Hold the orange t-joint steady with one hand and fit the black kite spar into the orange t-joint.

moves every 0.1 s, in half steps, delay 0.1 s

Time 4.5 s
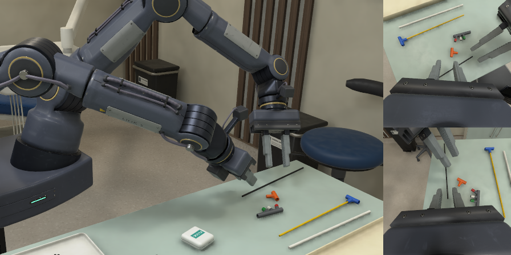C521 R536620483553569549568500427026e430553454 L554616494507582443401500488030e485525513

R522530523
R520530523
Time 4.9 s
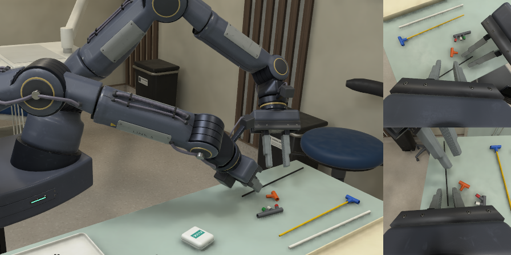C521 R540626488552570549568500427026e433564457 L554616494507582443401500488030e485525513

R501504504
R499502503
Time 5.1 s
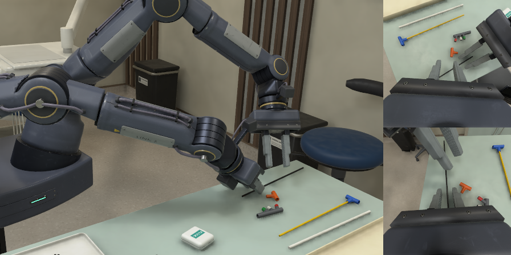C521 R541627489553570549568500427026e434567458 L554616494507582443401500488030e485525513

hold
hold
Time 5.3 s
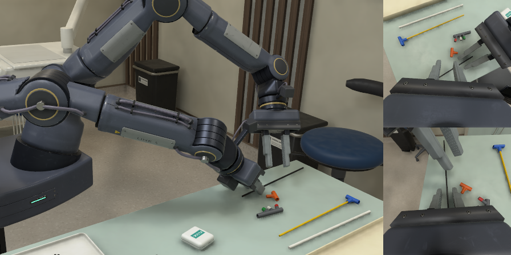C521 R542628489553570549568500427026e434568458 L554616494507582443401500488030e485525513

R496498499500500500474
hold
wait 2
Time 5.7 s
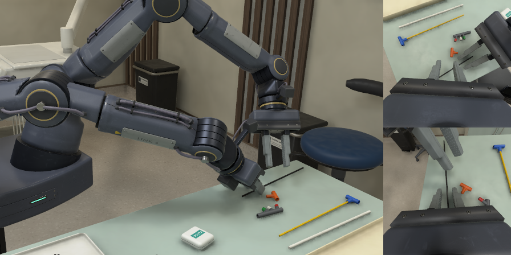C521 R542628489553570549568500427026e434568458 L554616494507582443401500488030e485525513

hold
hold
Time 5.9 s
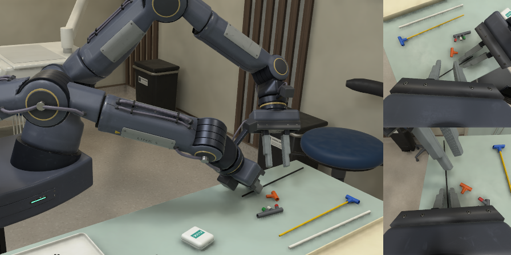C521 R542628489553570549568500427006e434568458 L554616494507582443401500488030e485525513

hold
hold
R487494498 L497500497
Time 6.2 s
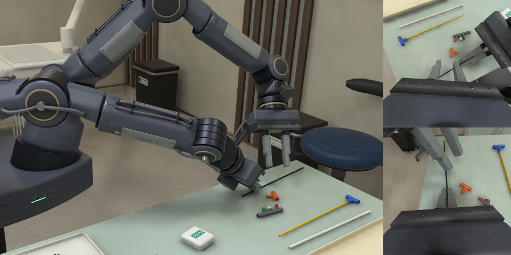C521 R542628489553570549568500427003e434568458 L554616494507582443401500488030e485525513

R475490495500502500500 L494504494
R457484490500506500500 L492508488
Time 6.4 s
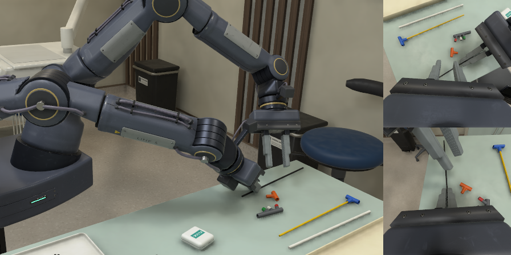C521 R541628489553569549568500427003e434567458 L554616493507582443401500488030e485525513

R439482485500508500500 L490512486
R421484481500512500500 L489514485e506508486
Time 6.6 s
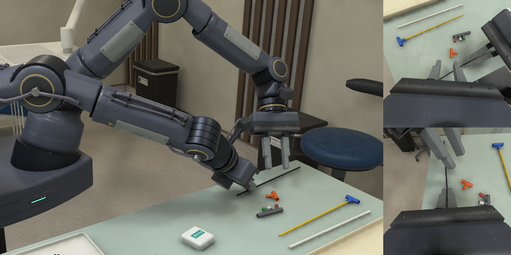C521 R537627488554569548567500425003e432558457 L554617492507582443401500488030e485525512

R409488478500516500500 L489514485
R406494475500522500500 L491516484500500500500
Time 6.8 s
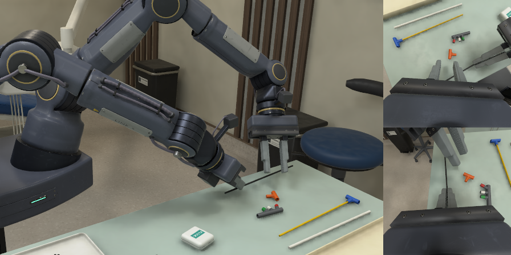C521 R530625486556569546563500423003e427547454 L553619491507582443401500488030e485525511

R406500475501526502500 L491516484
R406506475501532502500 L493520483
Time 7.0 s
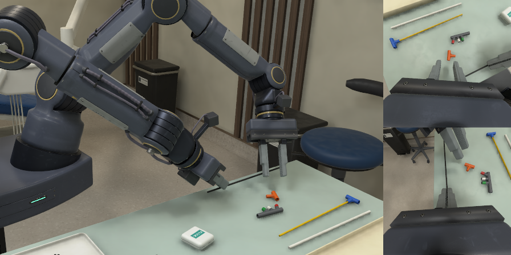C521 R520624483560569541557500418003e422537450 L552621489507582443401500488030e486526510

R413510475501536502500 L497520482
R413512475501536502500 L499522484
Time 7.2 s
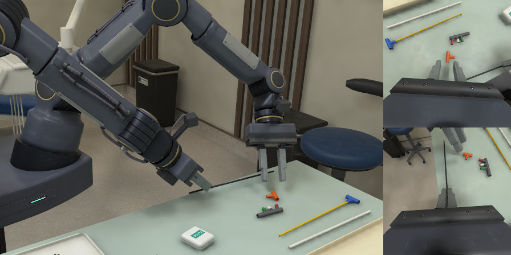C521 R513624481563569537551500414003e417531443 L551622488507582443401500488030e486526509

R419508475500534500500 L500520485
R437504480499528498500 L498514488
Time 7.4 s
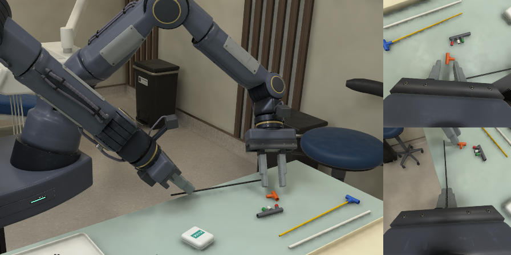C521 R502626478567569526535500406003e414531432 L551626485507582443401500488030e487528508

R457502488499520498500 L498506494
R477502494
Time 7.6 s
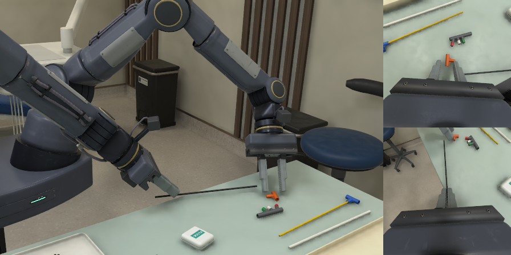C521 R495626476570569518525500403003e412532425 L551628484507582443401500488030e488529507

L497500499
L497498499
